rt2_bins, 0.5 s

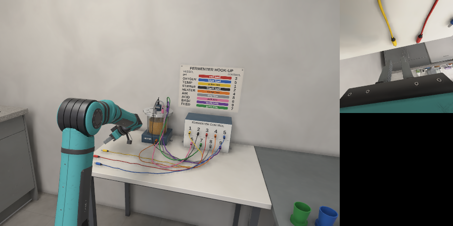R 699 277 76, -10 77 -63, -99 -13 0, 25. Camera -336 -468 652, 91 30 -30, 33 -94 4

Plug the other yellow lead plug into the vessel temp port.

0 127 129 122 129 128 128 198
